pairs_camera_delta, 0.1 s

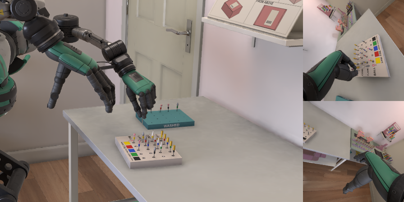R -147 6 1044, -4 95 29, 100 2 8, 96, tips 15 -12 123, 21 106 124, 4 106 125, -13 107 122, -28 104 102. L -30 42 1602, 16 92 36, -67 -17 72, 0, tips 15 -38 124, 16 -55 126, 7 -44 72, -10 -40 65, -21 -39 58. Camera 614, 4 -95 -30

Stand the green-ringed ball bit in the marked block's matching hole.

R: position x=+0 y=+0 z=+0 rotation rx=+0.1 ry=+0.0 rz=+0.0 | L: position x=+0 y=+16 z=-55 rotation rx=+0.3 ry=-8.5 rz=-3.1 thumb thumb_x=+0 thumb_y=-1 thumb_z=-1 index index_x=+0 index_y=+1 index_z=-1 middle middle_x=+0 middle_y=+0 middle_z=+0 ring ring_x=+0 ring_y=+0 ring_z=+0 little little_x=+0 little_y=+0 little_z=+0
